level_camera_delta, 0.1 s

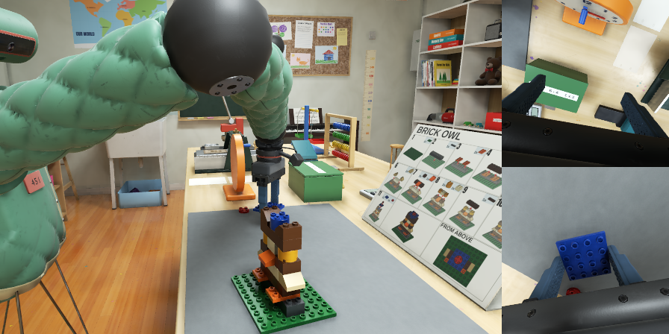R 46 297 862, 0 100 -1, -45 -1 -89, 63. L 70 64 1206, 0 100 0, -26 0 97, 110. Camera 358, 0 22 98, 100 1 0

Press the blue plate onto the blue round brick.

R500462466500509500490 L500500500
